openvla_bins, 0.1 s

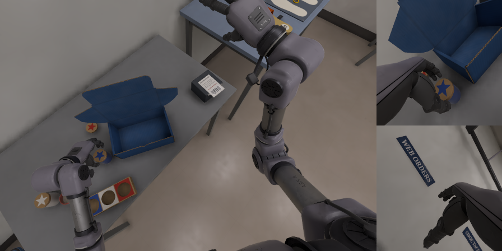R 73 -273 413, -46 -52 72, -56 -46 -69, 96, tips 15 -12 123, 26 105 124, 5 106 125, -16 106 122, -40 102 103. L -382 124 688, 0 37 93, 4 93 -37, 63, tips 15 -7 124, 24 -85 126, 5 -86 126, -11 -40 64, -27 -38 57. Base. Camera 758, 0 -36 -93

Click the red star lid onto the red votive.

128 128 128 128 128 128 255 128 128 128 128 128 128 128 128 128 128 128 128 128 128 128 115 122 129 128 131 136 179 128 128 128 128 128 128 128 128 128 128 128 128 128 128 128 128 128 128
